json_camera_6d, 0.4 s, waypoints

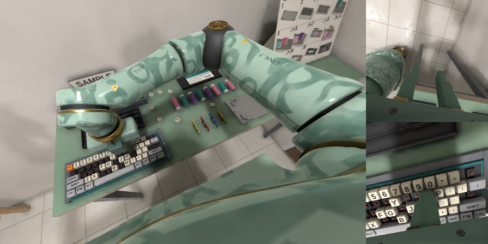R -172 82 412, 0 50 87, 91 -35 21, 0. L -504 197 255, 0 50 87, -41 -79 45, 30. Base. Head -24 60. Camera 440, 0 -50 -87
{"right": {"position": [-0.172, 0.082, 0.412], "rotation": [-0.405, -0.792, 0.457, 0.914, -0.349, 0.205], "gripper": 0.000}, "left": {"position": [-0.504, 0.197, 0.255], "rotation": [-0.910, 0.360, -0.206, -0.415, -0.790, 0.452], "gripper": 0.030}, "base": [0.000, 0.000, 0.000], "head": [-0.414, 1.050]}

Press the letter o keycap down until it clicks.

{"right": {"position": [-0.154, 0.063, 0.410], "rotation": [-0.394, -0.795, 0.461, 0.919, -0.341, 0.197], "gripper": 0.018}, "left": {"position": [-0.504, 0.196, 0.257], "rotation": [-0.912, 0.356, -0.202, -0.410, -0.790, 0.456], "gripper": 0.030}, "base": [0.000, 0.000, 0.000], "head": [-0.413, 1.048]}
